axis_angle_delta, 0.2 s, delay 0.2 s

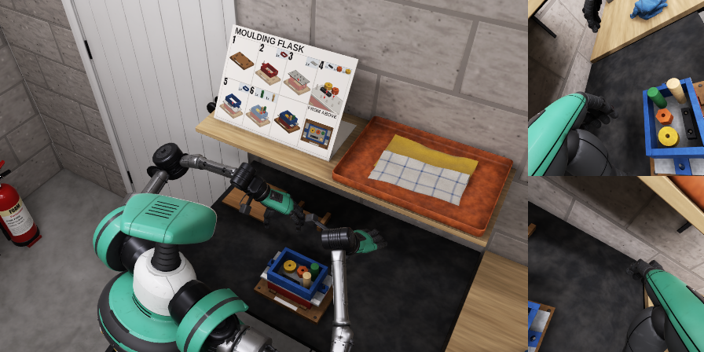R 499 -299 1033, -1 0 -100, 100 1 -1, 96, tips 15 -36 106, 21 129 107, 4 130 108, -13 131 104, -30 124 85. L 461 -58 998, 3 -2 -100, -63 77 -3, 79, tips 15 1 125, 21 -94 125, 3 -94 125, -13 -95 122, -27 -92 108. Base. Camera -213 -769 2186, 46 54 -70, 73 -68 -4

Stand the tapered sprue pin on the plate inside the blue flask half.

done
